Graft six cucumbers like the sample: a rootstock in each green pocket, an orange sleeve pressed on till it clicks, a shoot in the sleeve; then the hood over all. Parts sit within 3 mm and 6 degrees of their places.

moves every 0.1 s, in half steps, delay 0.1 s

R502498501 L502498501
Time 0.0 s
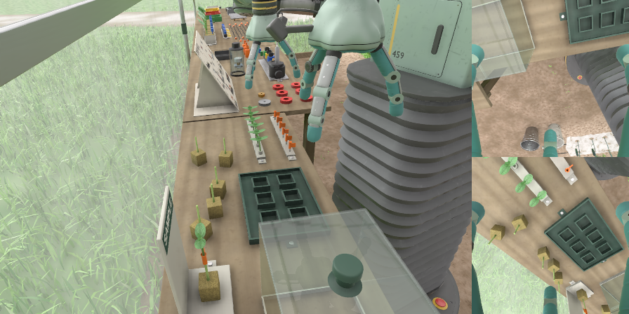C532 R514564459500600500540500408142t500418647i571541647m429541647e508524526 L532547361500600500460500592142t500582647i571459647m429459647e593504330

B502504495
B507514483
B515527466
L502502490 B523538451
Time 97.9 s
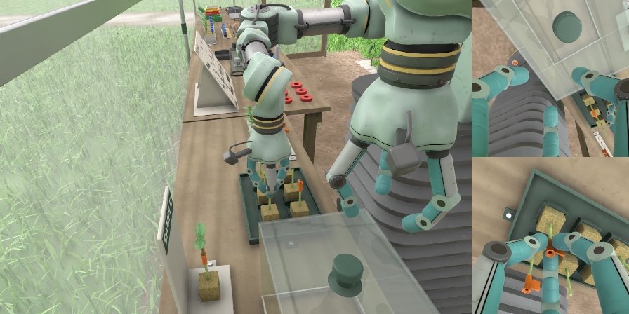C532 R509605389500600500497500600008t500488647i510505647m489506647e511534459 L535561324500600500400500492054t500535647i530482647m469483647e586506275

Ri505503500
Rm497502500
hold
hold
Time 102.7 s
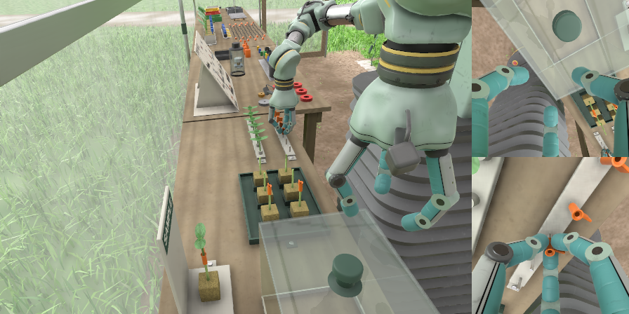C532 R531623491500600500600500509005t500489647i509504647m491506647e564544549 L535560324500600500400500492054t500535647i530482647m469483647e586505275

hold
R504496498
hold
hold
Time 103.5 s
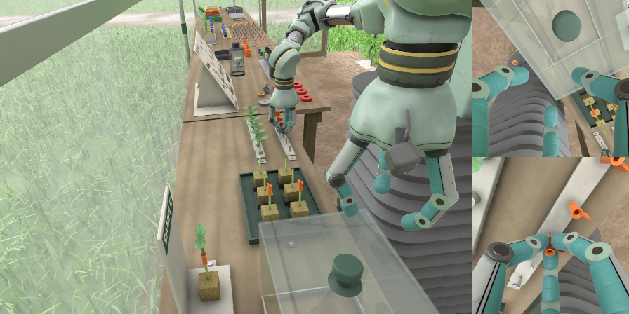C532 R531622491500600500600500509005t500489647i509504647m491505647e564544549 L535561324500600500400500492054t500535647i530482647m469483647e586505275

R499450464500470500500t500505498i495498497
R497454442500460500500m505495497
R494464427500458500500i496498498
R495472419500458500500
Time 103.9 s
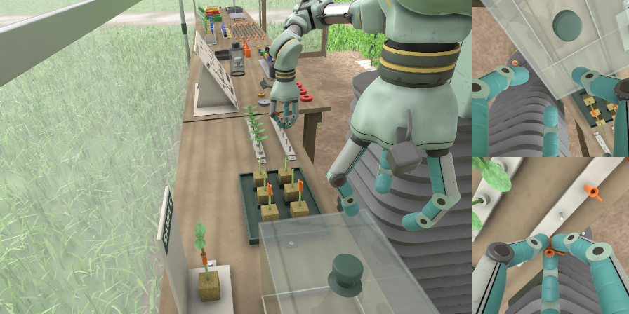C532 R530613483500600500596500527005t500490647i509505646m490506647e560542547 L536560324500600500400500492054t500535647i530482647m469483647e586505275

R495476417500458500500
R497476417500458500500
R495476417500458500500
R497478417500458500500
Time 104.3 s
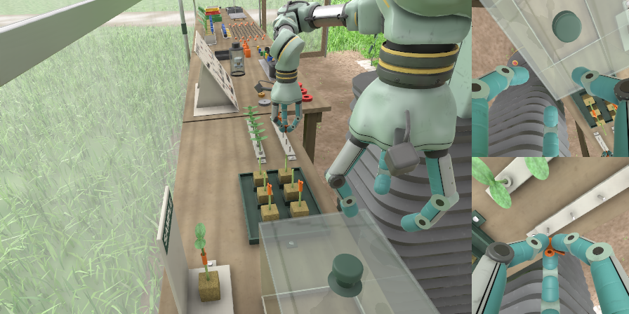C532 R529609468500600500585500552005t500490647i509505647m490506647e545543538 L535561324500600500400500492054t500535647i530482647m469483647e586505275

R495478417498458500500
R497478419498458500500e432484422
R495476419498458500500
R497478419500458500500
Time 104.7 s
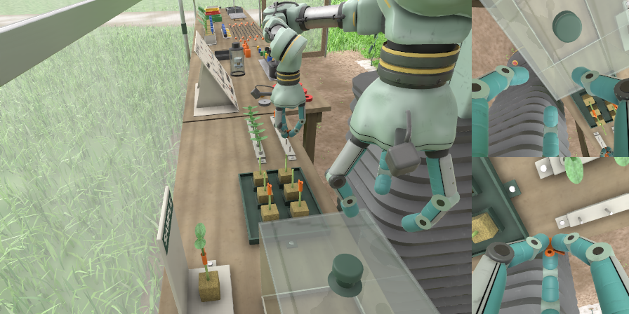C532 R528605452500600500568500573005t500490647i509505647m490506647e531541524 L535561324500600500400500492054t500535647i530482647m469483647e586505275

R495478417500458500500
R497478417500458500500
R497478419498458500500
R497478419498458500500
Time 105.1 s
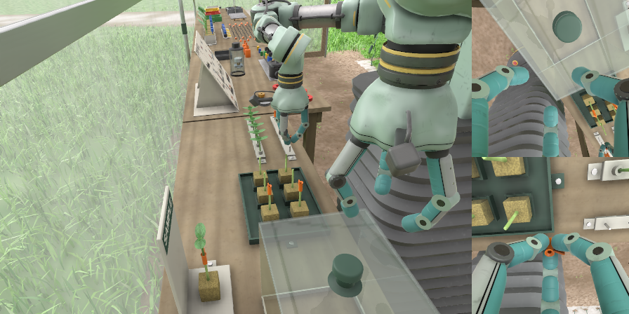C532 R527602437500600500546499589005t500490647i509505647m490506647e520537508 L535561324500600500400500492054t500535647i530482647m469483647e586506275

R495476419498458502500
R495476419500458502500
R495478419500458502500
R497484419500458500500
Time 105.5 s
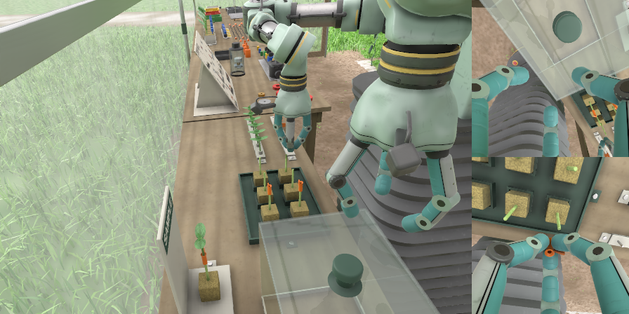C532 R526598422500600500520500598005t500490647i509505647m490506647e514533492 L535561324500600500400500492054t500535647i530482647m469483647e586506275

R496492425498458500500
R499508446498466500500
R499522470498476500500
R501522490500486500500
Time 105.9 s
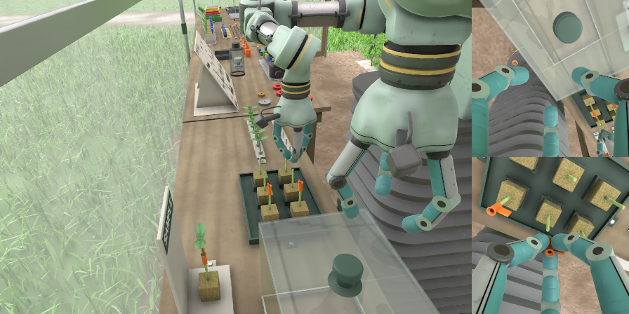C532 R525597409500600500498500600005t500490647i509505647m490506647e511530478 L535561324500600500400500492054t500535647i530482647m469483647e586505275

hold
hold
hold
hold
hold
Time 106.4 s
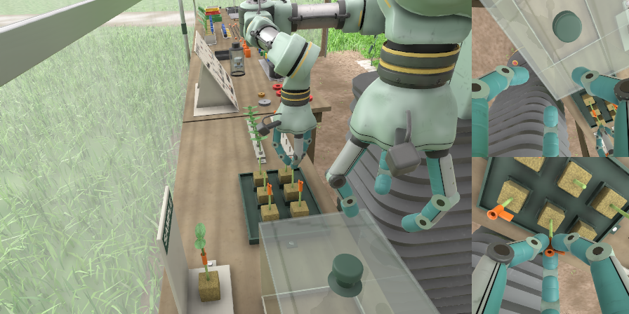C532 R525600408500600500492500600005t500490647i509505647m490506647e511532476 L535561324500600500400500492054t500535647i530482647m469483647e586505275

hold
R502498504
hold
hold
hold
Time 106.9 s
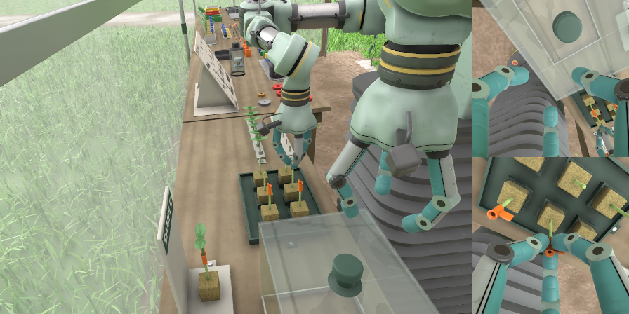C532 R525600408500600500492500600005t500490647i509505647m490506647e511532476 L535561324500600500400500492054t500535647i530482647m469483647e586505275

R504502502500512500500
R504506504500522500500
R504510504500522500500
R502512504
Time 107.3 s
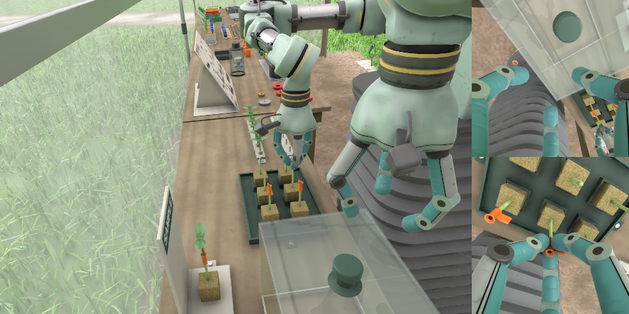C532 R525601408500600500500500600005t500490647i509505647m490506647e511533476 L535561324500600500400500492054t500535647i530482647m469483647e586505275

R504512502
R502510502
R502508500
R502508500
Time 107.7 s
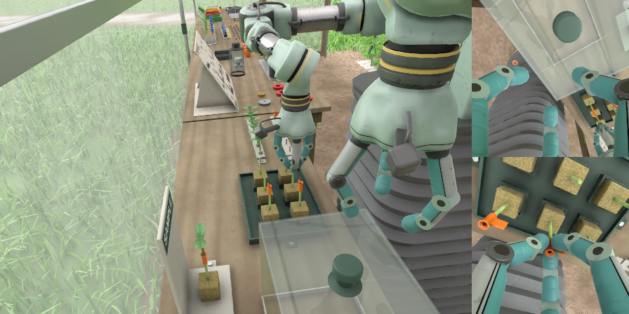C532 R525603408500600500503500600005t500490647i509505647m490506647e511535476 L535561324500600500400500492054t500535647i530482647m469483647e586505275

R502508500
R502506502
hold
Ri496498498m506495496
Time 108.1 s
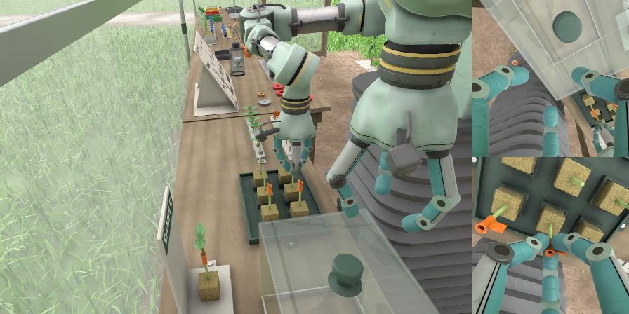C532 R525605408500600500503500600005t500490647i509505647m490506647e511536476 L535561324500600500400500492054t500535647i530482647m469483647e586505275

Ri496497498m507495496
Rt500506497i495497497
Rm507495496
hold
R502498502
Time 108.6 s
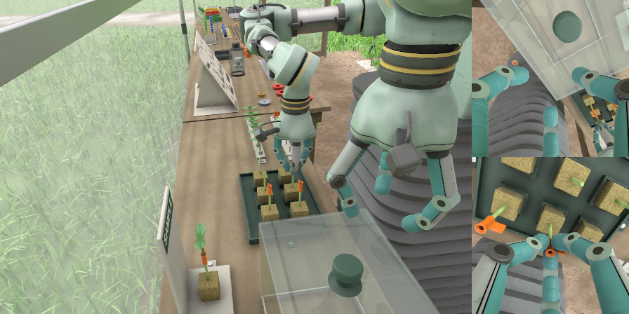C532 R525605408500600500503500600005t500490647i509505646m491506647e511536476 L535561324500600500400500492054t500535647i530482647m469483647e586505275

R502494502
R502490502
R502488502
R502488502
hold
